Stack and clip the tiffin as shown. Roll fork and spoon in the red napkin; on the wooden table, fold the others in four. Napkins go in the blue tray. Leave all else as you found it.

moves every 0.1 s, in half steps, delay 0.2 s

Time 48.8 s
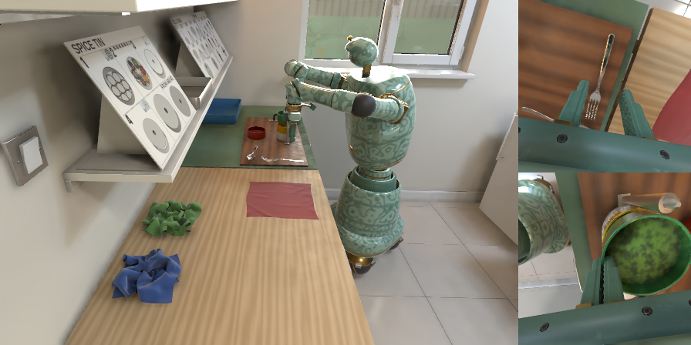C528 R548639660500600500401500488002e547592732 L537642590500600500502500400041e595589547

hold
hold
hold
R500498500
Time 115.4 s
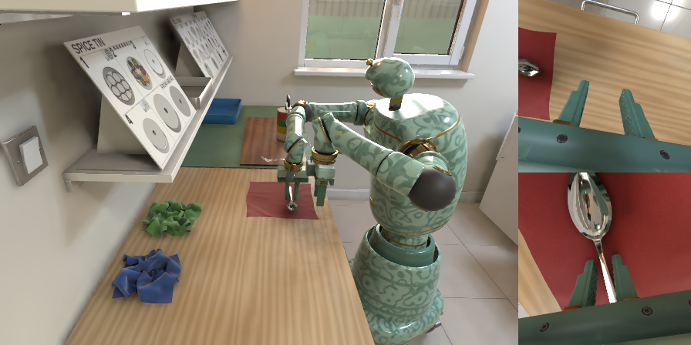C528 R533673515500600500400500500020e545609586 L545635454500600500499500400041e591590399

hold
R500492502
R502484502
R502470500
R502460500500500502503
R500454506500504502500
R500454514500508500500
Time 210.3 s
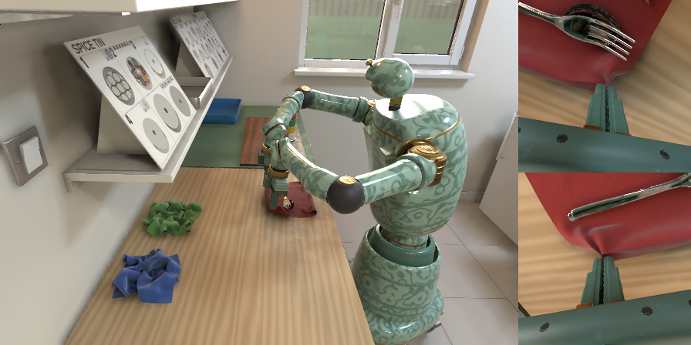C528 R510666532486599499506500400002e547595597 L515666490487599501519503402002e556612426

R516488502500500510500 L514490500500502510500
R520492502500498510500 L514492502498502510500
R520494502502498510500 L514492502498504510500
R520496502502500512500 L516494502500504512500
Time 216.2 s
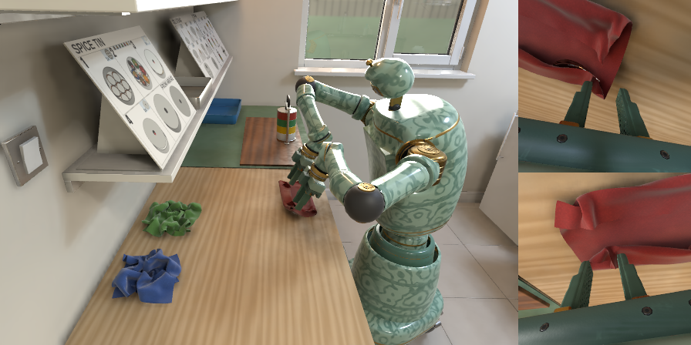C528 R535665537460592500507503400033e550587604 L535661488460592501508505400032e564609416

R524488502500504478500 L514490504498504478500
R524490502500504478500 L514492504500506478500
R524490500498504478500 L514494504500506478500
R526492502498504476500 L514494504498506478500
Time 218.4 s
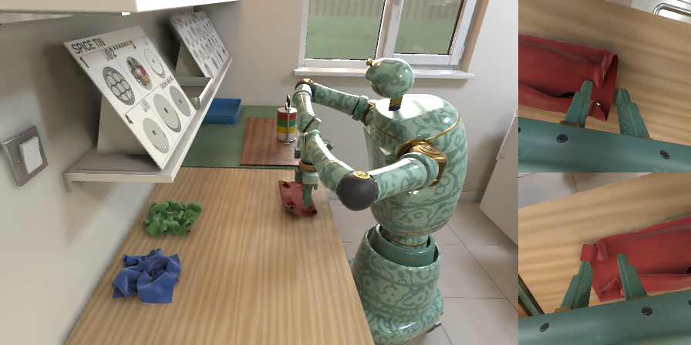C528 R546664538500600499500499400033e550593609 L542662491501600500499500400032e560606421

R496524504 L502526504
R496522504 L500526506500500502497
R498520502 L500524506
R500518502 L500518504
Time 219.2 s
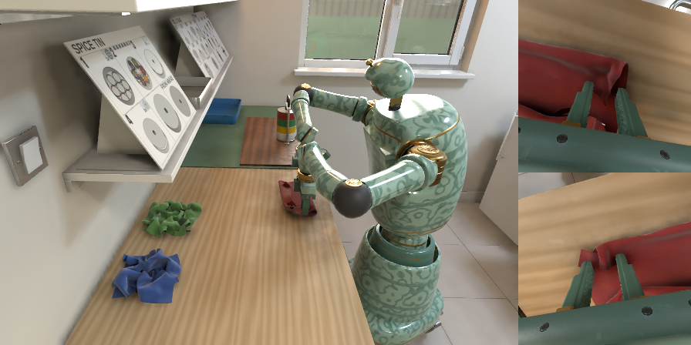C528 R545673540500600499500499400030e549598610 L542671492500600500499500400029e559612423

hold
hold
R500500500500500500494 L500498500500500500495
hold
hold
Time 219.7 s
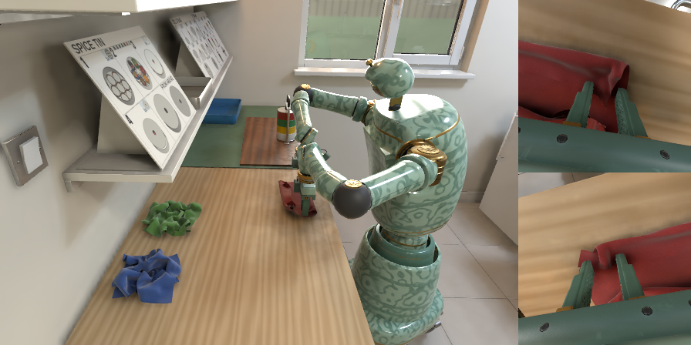C528 R545673540501600499500499400024e549598610 L542672493500600500499500400024e559612423

L502500500
hold
hold
hold
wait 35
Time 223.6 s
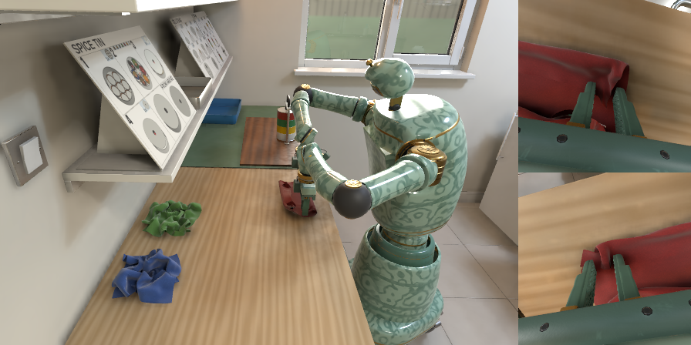C528 R545673540501600499500499400024e549598610 L542672493500600500499500400024e559612423

hold
hold
hold
hold
hold
hold
hold
hold
R502500500500500500494 L500498500500500500494
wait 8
L502500500
hold
hold
hold
hold
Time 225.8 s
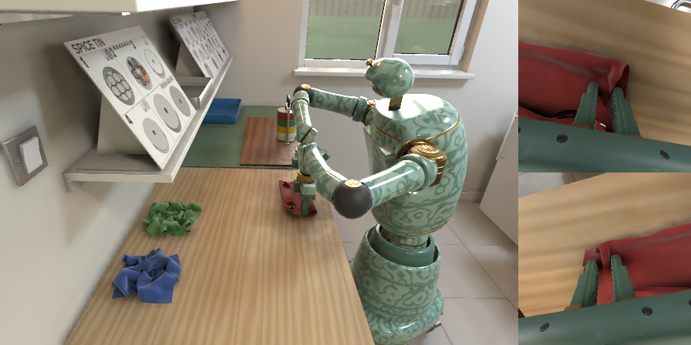C528 R545673540501600499500499400018e549598610 L542672493500600500499500400018e559612423

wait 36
R500498500500500500494 L502498500500500500494
hold
hold
R502500500
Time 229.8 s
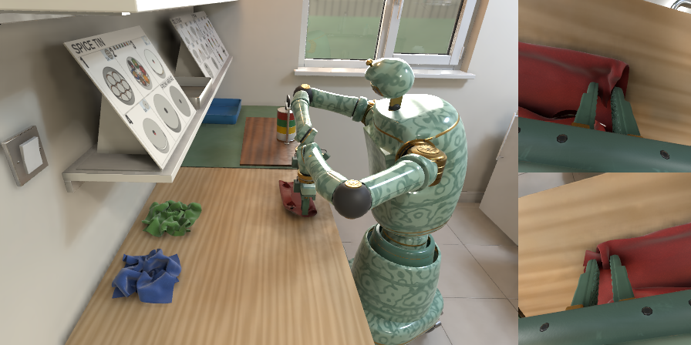C528 R545673540501600499500499400012e549597610 L542672493500600500499500400012e559612423

hold
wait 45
R500500500500500500494 L500500500500500500494
R500500500500500500494 L500500500500500500494
R502500500500500500494 L500498500500500500495
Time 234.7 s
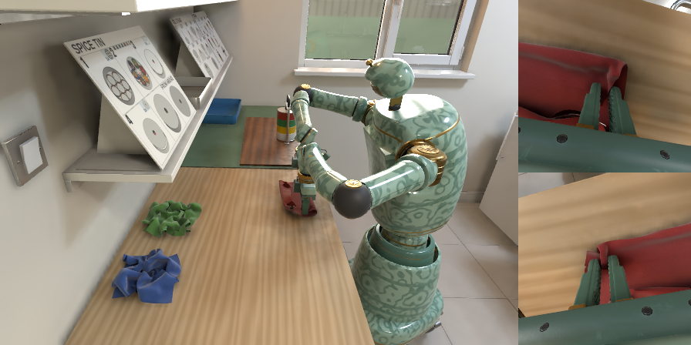C528 R545673540501600499500499400012e549598610 L542672492500600500499500400012e559612423

hold
hold
hold
L502500498
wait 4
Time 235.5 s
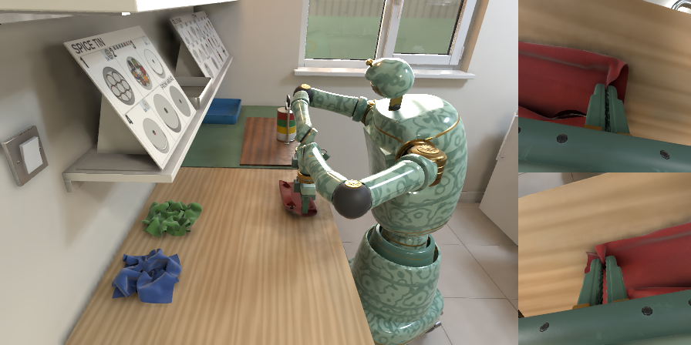C528 R545673539501600499500499400007e549598610 L542672493500600500499500400003e559612423

hold
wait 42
R500496502 L500496498
R500494502 L500494500
R500490500 L500488500
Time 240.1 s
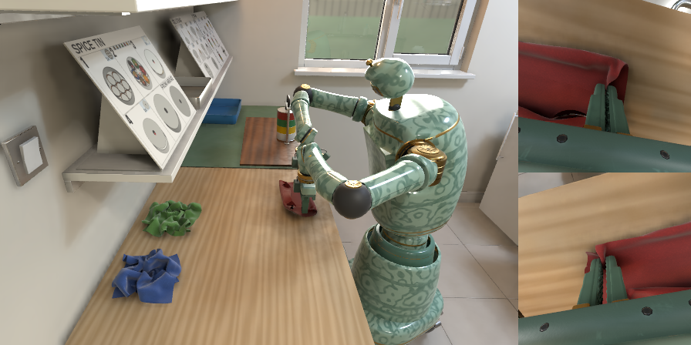C528 R545672539501600499500499400007e549598610 L542671493500600500499500400003e559612423

R500484500 L498484500
R498480500 L498480500
R496480500 L498480500
R494480498 L496478502
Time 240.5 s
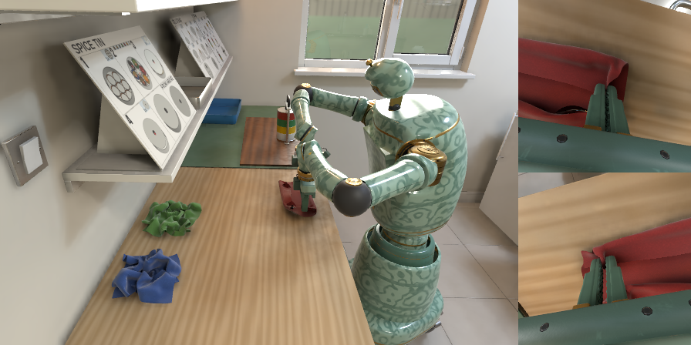C528 R545669539501600499500499400007e549596610 L542668493500600500499500400003e558610423

R494478498 L494478502e498492504
R494480498 L496478502e498492504
R494482500 L496478500e500490500
R492484500 L496480500
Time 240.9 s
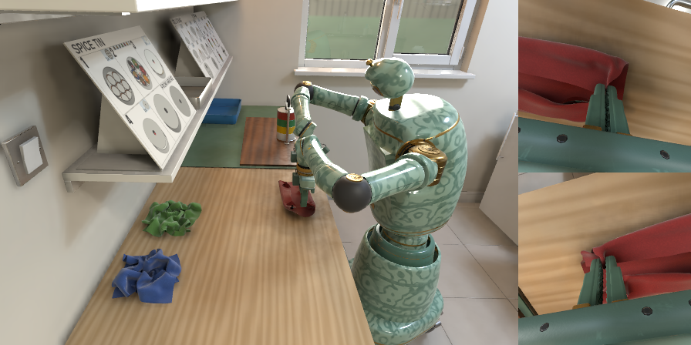C528 R543666539501600499500499400007e550593609 L541664493500600500499500400003e558608424

R492484498 L496484500
R496488498 L498488502
R498492500 L498492500
R500496500
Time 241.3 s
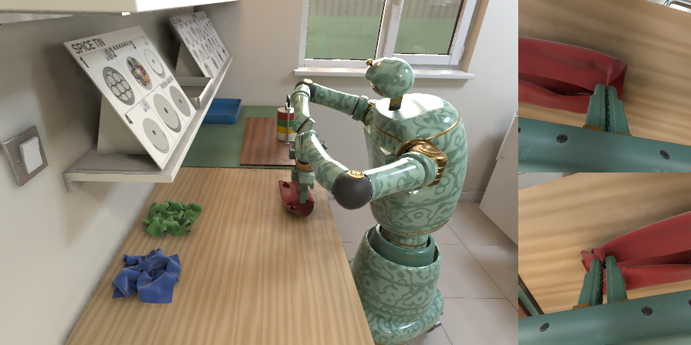C528 R542663539501600499500499400007e550592609 L540661493500600500499500400003e558606424

L500498500
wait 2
R500498500 L500496500
R496498500 L496496500
R492496500 L492494500
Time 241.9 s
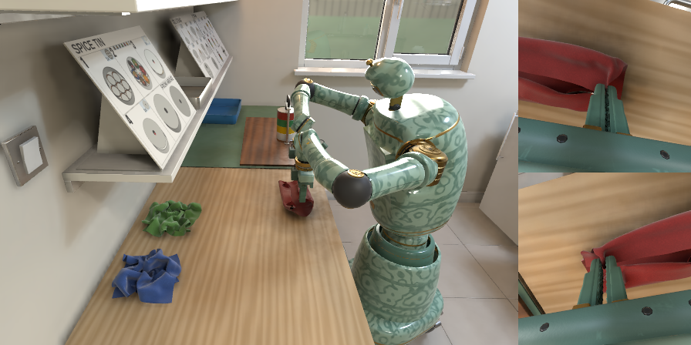C528 R541662539501600499500499400007e550591609 L539660493500600500499500400003e558606424

R490494500 L490494500
R486492500 L488492500
R484492500 L486492500
R482492500 L484492500
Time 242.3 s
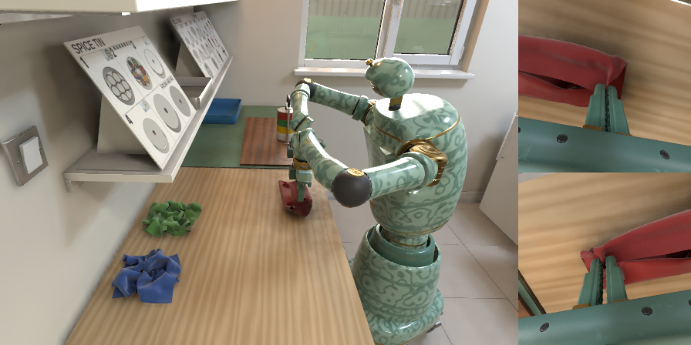C528 R539661539501600499500499400007e550591609 L537659493500600500499500400003e558605424

R482494500 L482492500
R482496500 L482494498
R482496500 L484496498
R480498500 L482500500
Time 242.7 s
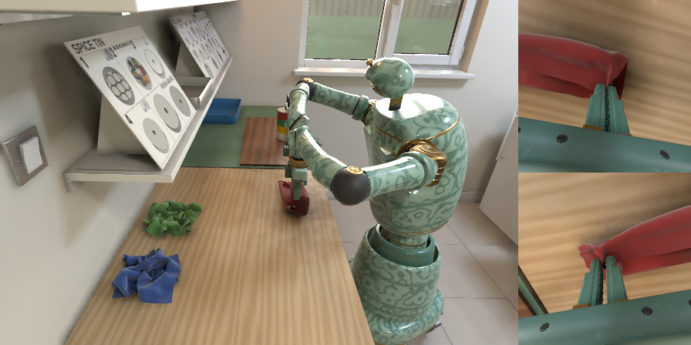C528 R534660539501600499500499400007e550590608 L533658493500600500499500400003e557604425

R482502500 L482502500
R482504502 L482502500
R482502500 L482502500
R482502500 L484502500
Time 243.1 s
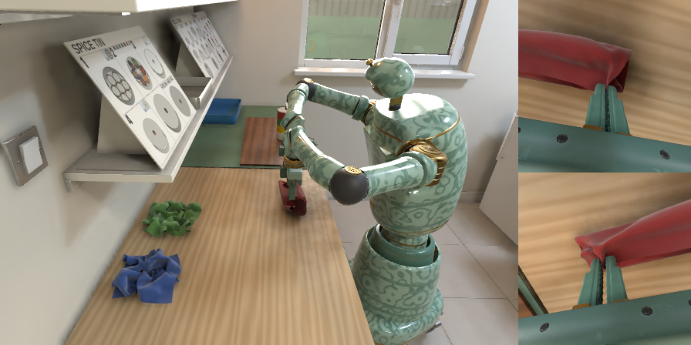C528 R530661539501600500500500400007e550591607 L529658493500600500499500400003e556605427

R486502500 L486502498
R490500500 L490500498
R496500500 L496500500
R498500500
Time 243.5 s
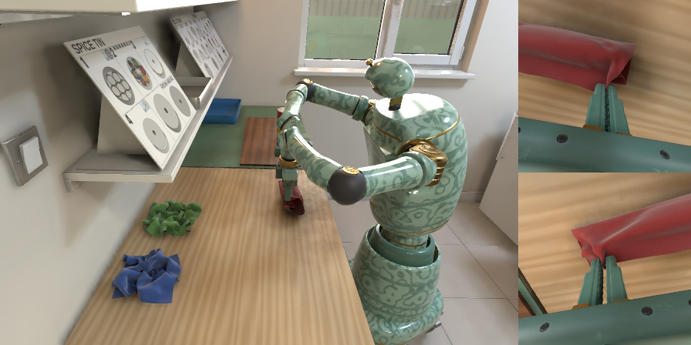C528 R527661539501600500500500400007e549591606 L526659493500600500499500400003e556606428

L500500500
hold
hold
hold
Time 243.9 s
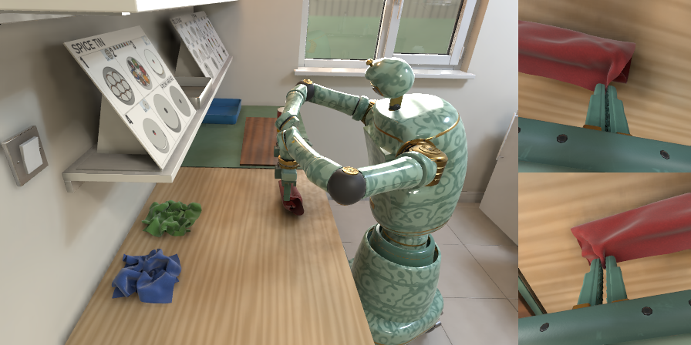C528 R527662539501600500500500400007e549592606 L526659493500600500499500400003e556606428

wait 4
R500500500 L500498500
R498500500 L496500500
R494502500 L492502500
R490504500 L490504500
R486506500 L488506500
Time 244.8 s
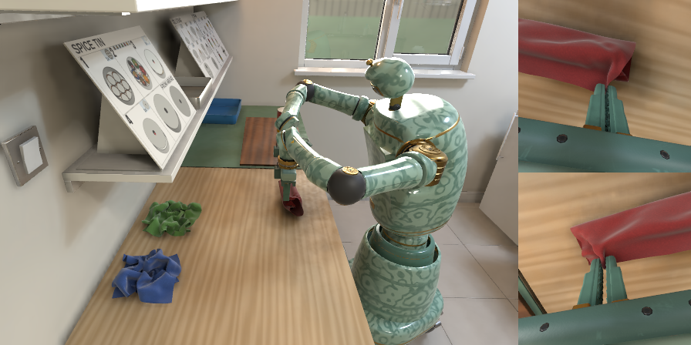C528 R526662539501600500500500400007e549592606 L524659493500600500499500400003e555606428

R484506500 L486506500
R484506500 L486508500
R484506500 L486508500
R484506500 L486508500
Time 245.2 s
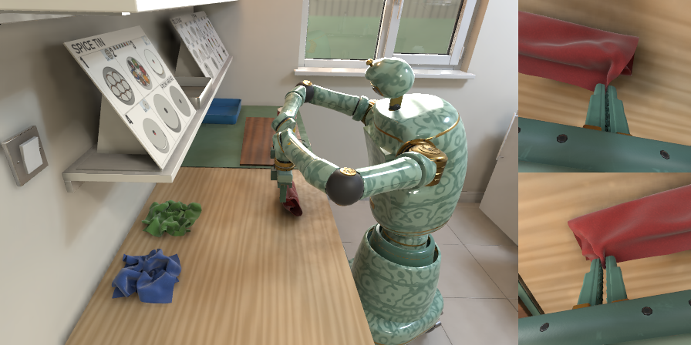C528 R522664539501600500500500400007e549593605 L521661493501600500499500400003e555607429

R486508500 L486508500
R488510500 L488510498
R490512500 L488512498
R488512500 L488514500
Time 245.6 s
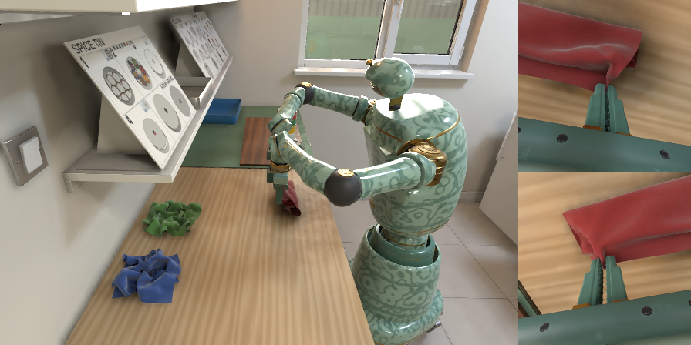C528 R520666539501600500500500400007e548594603 L519663493501600500499500400003e554609430

R488512500 L490514500
R490512500 L492512500
R494510498 L492508500
R496506498 L494506500
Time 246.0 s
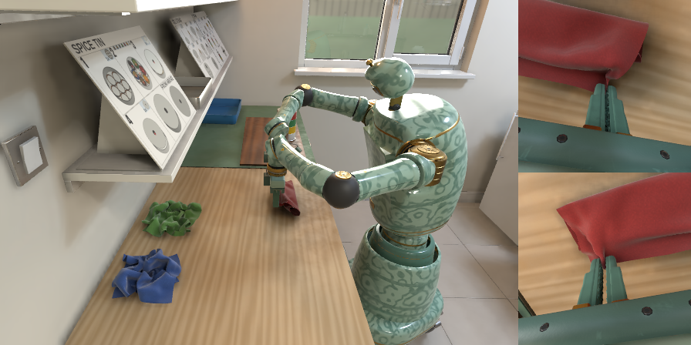C528 R517669539501600500500500400007e547596602 L516667492501600500499500400003e553611431

R496502500 L498504500
R498500500
hold
hold
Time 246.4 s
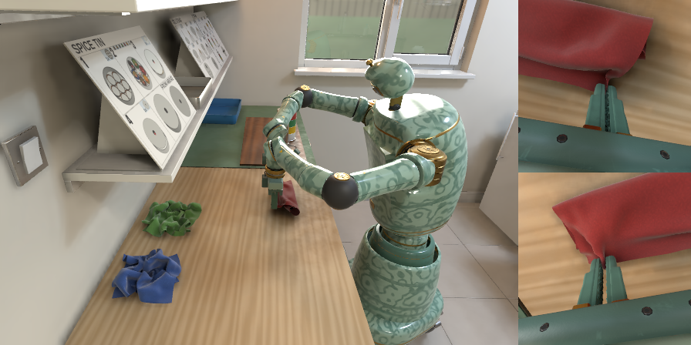C528 R516670538501600500500500400007e547597602 L515668493500600500499500400003e553612432

R500500500 L500500500
hold
R498502500 L498502500
R496502500 L496502500
R492504500 L494504500
R492504500 L494504500
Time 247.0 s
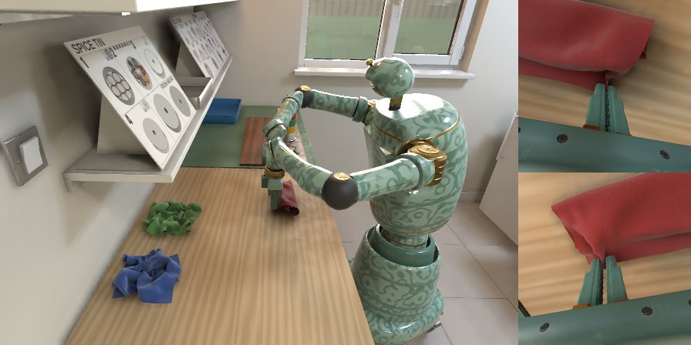C528 R515670538501600500500500400007e547597601 L514668492500600500499500400003e553612432

R492504500 L494506500
R492504500 L494506500
R492504502 L494504500
R494504502 L494502500
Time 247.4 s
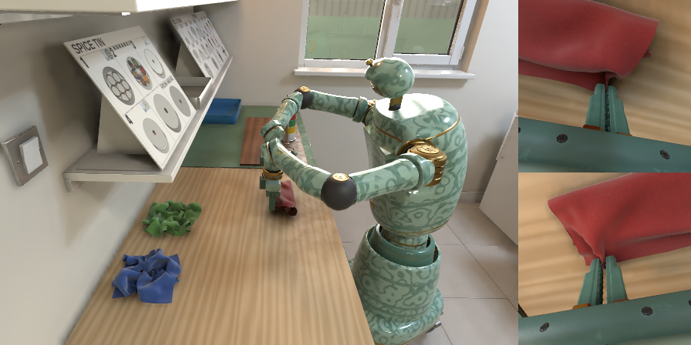C528 R513671538501600500500500400007e547598600 L513670492500600500499500400003e553613433

R496502500
L500500500
L500500500
hold
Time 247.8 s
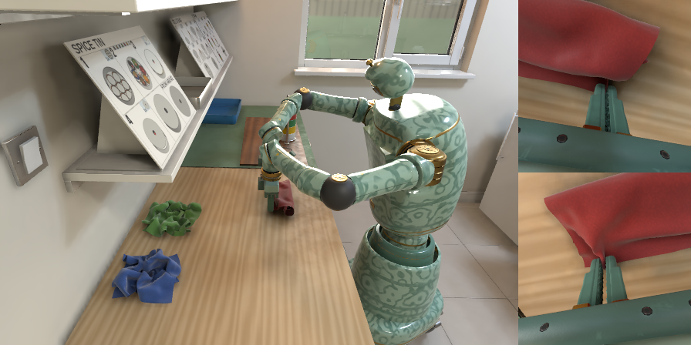C528 R512672538501600500500500400007e546599600 L512670492500600500499500400003e552614433

hold
L502498500500500500504
hold
R500500502500500500504 L500498498500500500507
hold
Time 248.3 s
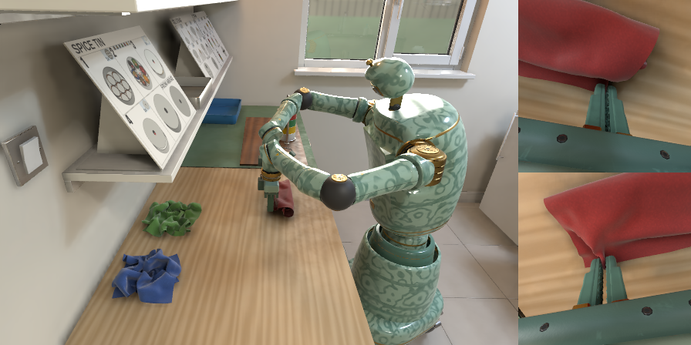C528 R512672538501600500500500400007e546599600 L512670492500600500499500400003e552614433

R500500502500500500512 L500500496500500500508
R500498504 L500500496
R500498504500500500507 L498498494500500502507
R498496504 L496496494
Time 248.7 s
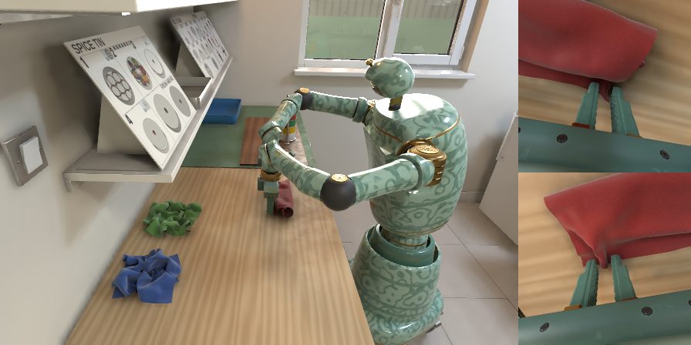C528 R512672539501600500500500400019e546599600 L512670492501600500499500400017e553614433

R496496504500500502505 L496496496500500500505
R496492504500502502500 L496492496
R496486504500506500503 L496486494
R498476500500512500500 L496476492
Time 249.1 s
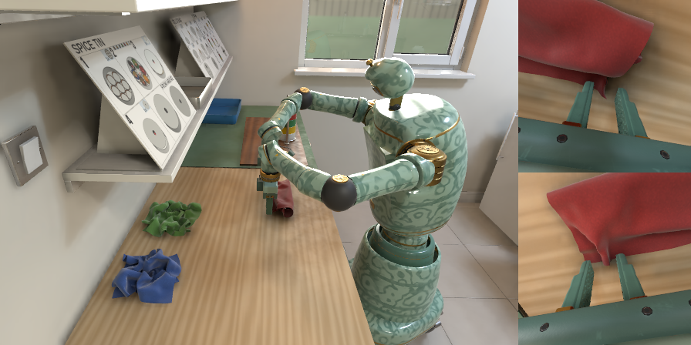C528 R511672540500600500499500400031e547599601 L510670491500600500499500400029e553614433

R498468498500516500503 L494468494
R500460496500518500500 L494462494
R500458496500520500504 L496460494
R502462494500522500500 L498460490
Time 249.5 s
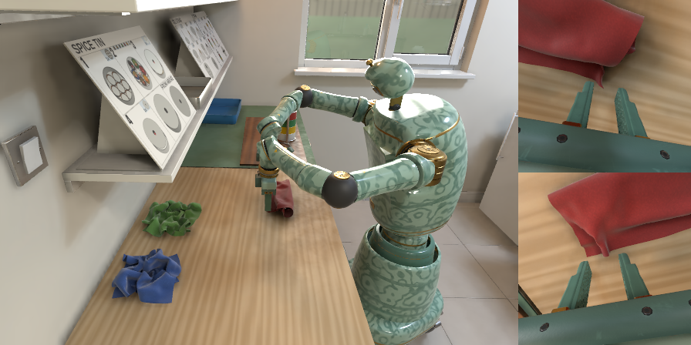C528 R510664540500600500487500401041e547595600 L509662489500600500499500400029e553610432

R504466492500524500503 L500464488500502500500
R508476488500528500500 L504474482500506500500
R510484486500532500504 L508482476500510500500e510500482
R514490482500532500500 L511488472500512500500
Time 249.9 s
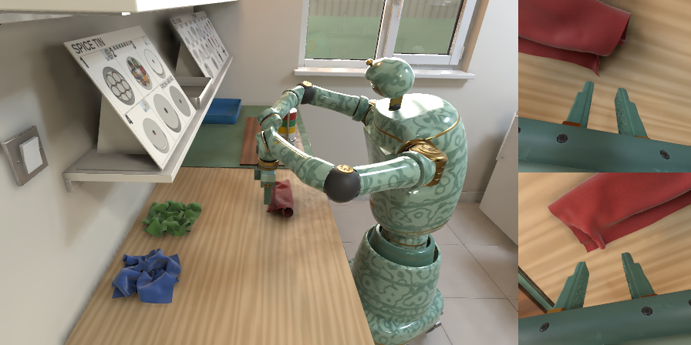C528 R511658538500600500468500405048e548592599 L509656486500600500496500400029e554606431

R516494480500534500503 L513492470500514500500
R516494478500534500500 L515492470498514500500
R516494480500534500504 L515492468498514500500
R516496480500534500500 L513490470500514500500
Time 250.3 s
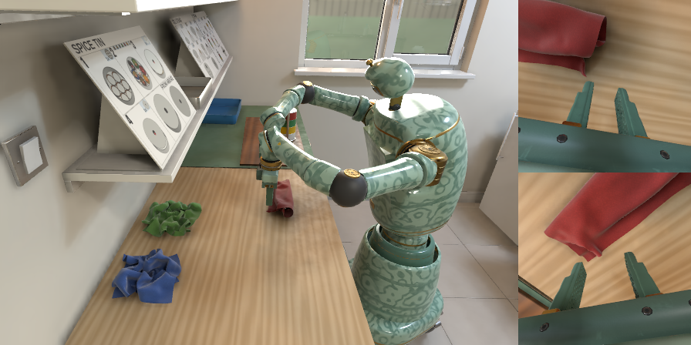C528 R513657534500600500448500415051e548591597 L511655480500600500488500401029e557607425

R518496480498536500503 L513492470500514500500
R516496480498534500500e496512492 L513492468500514500500
R516494480500534500504e498508490 L515492468500514500500
R516496480500534498500 L515492470500514500500
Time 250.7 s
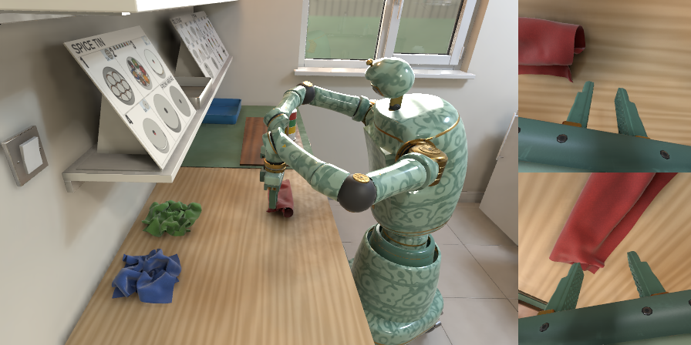C528 R517656529500600499426500433062e547592595 L515653473500600500476500403029e561607420

R518494478500534500503 L515492470500514500500
R516496480500534500500 L513492470500512500500
R516494480500536500504 L513492470498512500500
R516496480500534500500 L513492468498514498500
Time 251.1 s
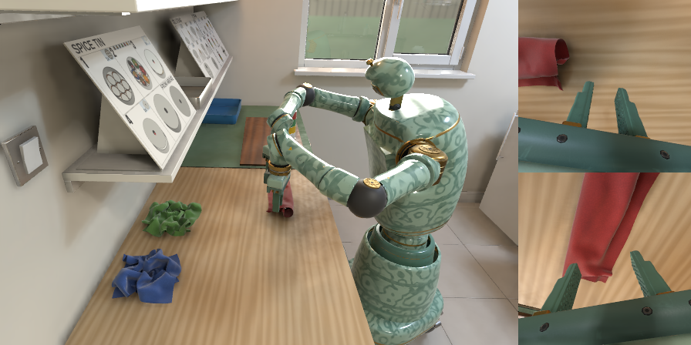C528 R520655525500600500411500454069e547593592 L518651466499600500467500406029e565607415

R518496480500534500503 L513490468500514498500
R516496480500534500500 L515492470500514500500
R516494480500534500503 L515492470500514500500
R516494480500534500500 L513492470500512500500
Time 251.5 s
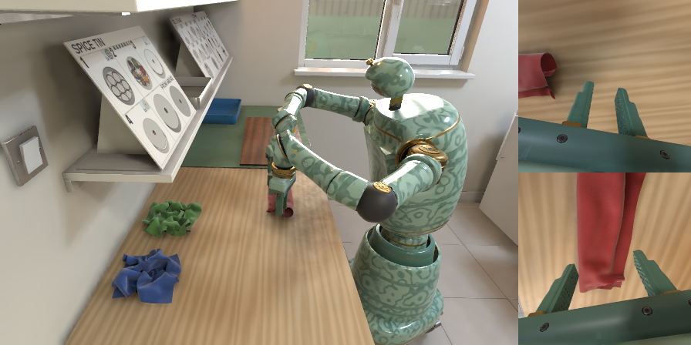C528 R523655520500600500402500478075e547593589 L521650460500600500457500410029e570607410

R514496482500530500500 L512492474500512500500
R512496486500522500500 L510494480500510500500
R508496492500516500500 L508496486
R504498496 L504498492498502500500
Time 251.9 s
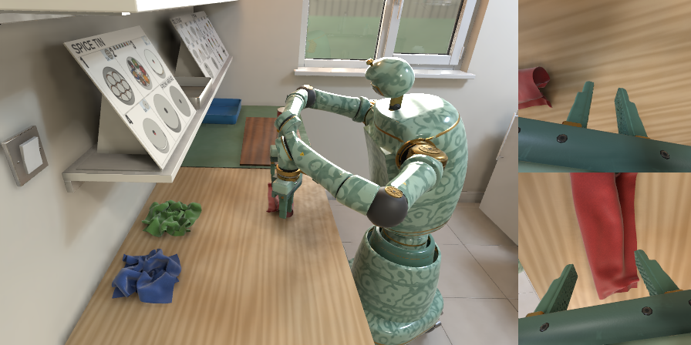C528 R526654517500600500400500497075e547593586 L522649455500600500450500413029e574607407

hold
hold
hold
R502504500
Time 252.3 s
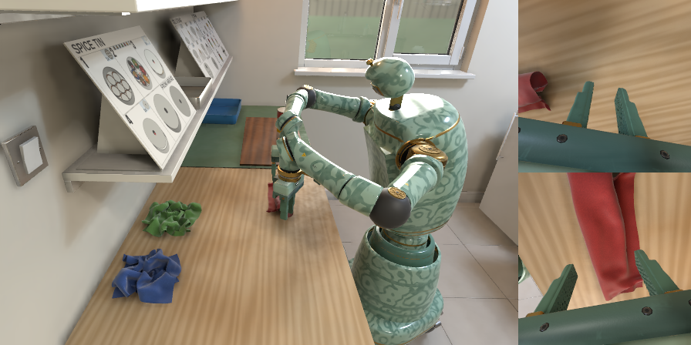C528 R526654516500600500400500500075e547593585 L523649454500600499449499414029e575607406

R502512500500500500497
R502526500
R504536498500500500496
R504542496
R504542496
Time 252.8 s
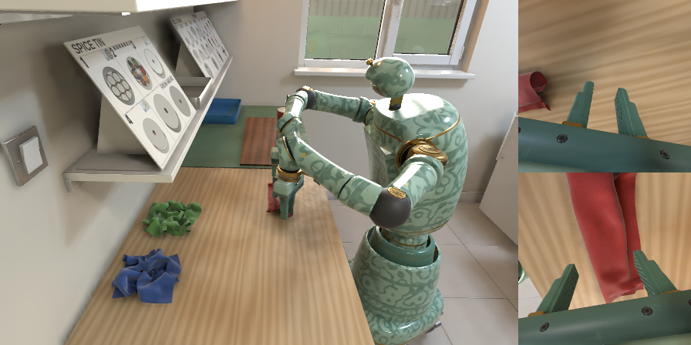C528 R526659516501600500400501500067e546596585 L523649454500600499449499414029e575607406

R504540498
R504534498498500500497
R502526498
R500520500
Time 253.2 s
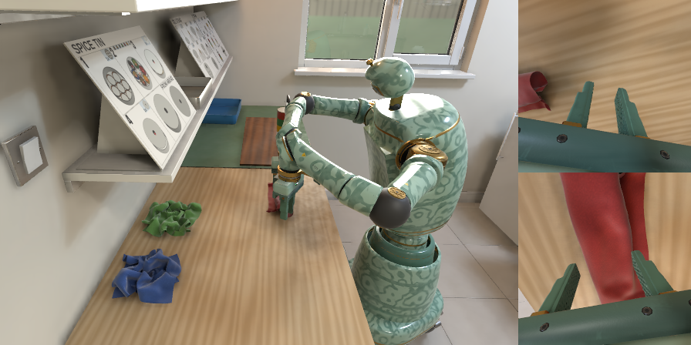C528 R527667515501600500400501500064e546601585 L523649454500600499449499414029e575607406

R500518500
R500514500
R502510500
R502506500
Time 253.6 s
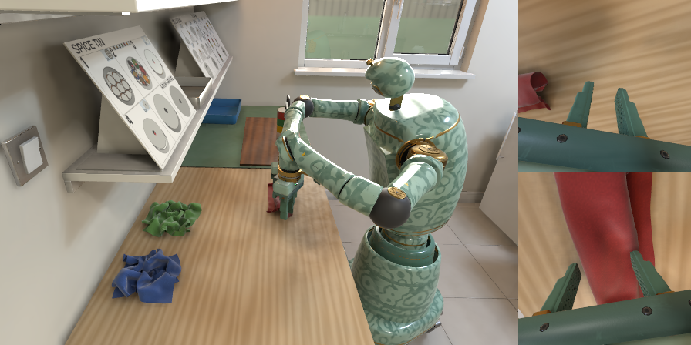C528 R527672515501600499400501500064e545604585 L523649454500600499449499414029e575607406

hold
hold
hold
hold
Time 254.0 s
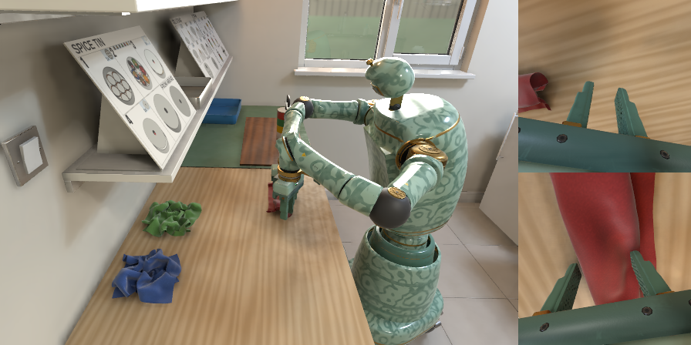C528 R527673515501600499400501500064e545604585 L523649454500600499449499414029e575607406

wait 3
R502500502502500500495
hold
R500498500500500500496
R500498500
R502500500500500500495
